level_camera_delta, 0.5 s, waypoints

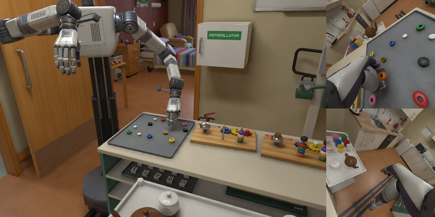R -332 193 874, 0 100 0, 12 0 -99, 96, tips 15 -12 123, 21 106 124, 4 106 125, -13 107 122, -28 104 102. L 34 597 1221, 0 100 0, 18 0 98, 23, tips 15 -28 124, 24 -66 125, 7 -65 125, -10 -41 62, -21 -40 56. Base. Camera 640, -1 39 92, 100 2 0

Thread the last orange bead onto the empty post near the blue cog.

R500500500 L588448440500472500485t501494499i499505499m500502499r500499496l500500498
